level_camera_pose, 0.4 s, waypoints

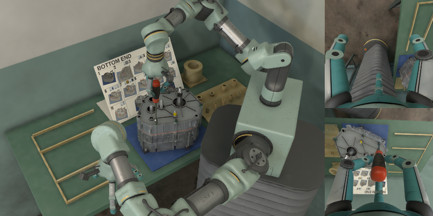R -22 922 1032, 0 100 0, -100 0 -8, 31, tips 0 -23 146, 21 12 146, -20 12 147. L -140 983 646, 0 100 1, -85 0 52, 142, tips 0 82 146, 71 -41 147, -71 -41 147. Base. Camera 1295, 0 70 71, 100 0 0
R495731508500600500400500492031t500500500i500500500m500500500 L465746412500600501415500552142t500500500i500500500m500500500 B500500500

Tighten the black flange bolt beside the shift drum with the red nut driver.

R495730508500600500401500485014t500506498i491496497m509495496 L465746412500600501415499552142m501501500 B500500501
